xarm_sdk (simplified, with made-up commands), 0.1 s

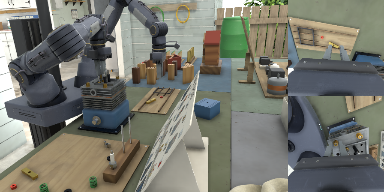R 258 14 204, 0 0 -100, 100 -8 0, 20. L 446 243 154, 0 0 -100, 22 -98 0, 26. Base. Camera 926 -806 462, -45 82 -34, 88 47 -5
right.set_servo_cartesian([258.1, 13.6, 204.4, -179.8, 0.2, 85.3])
right.set_gripper_position(152)
left.set_servo_cartesian([445.9, 242.6, 154.2, 180.0, 0.1, 12.6])
left.set_gripper_position(201)
base.move(0.0, 0.0, 0.0)

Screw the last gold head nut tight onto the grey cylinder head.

right.set_servo_cartesian([258.0, 14.3, 204.4, -179.8, 0.2, 85.1])
right.set_gripper_position(0)
left.set_servo_cartesian([445.9, 242.6, 154.1, 180.0, 0.1, 12.6])
base.move(0.0, 0.1, 0.0)
